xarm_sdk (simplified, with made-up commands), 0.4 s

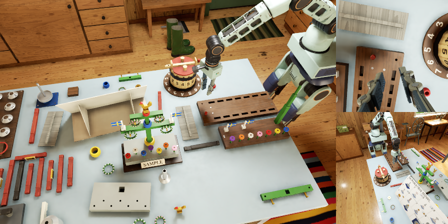R 617 83 145, -1 0 -100, 40 -92 0, 33. Base. Camera 973 871 1108, -11 -57 -81, -98 19 0
arm.set_servo_cartesian([616.9, 83.0, 144.8, 180.0, 0.3, 23.6])
arm.set_gripper_position(200)
base.move(0.0, 0.0, 0.0)

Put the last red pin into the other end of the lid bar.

arm.set_servo_cartesian([621.1, 143.4, 78.3, 180.0, -0.1, 30.1])
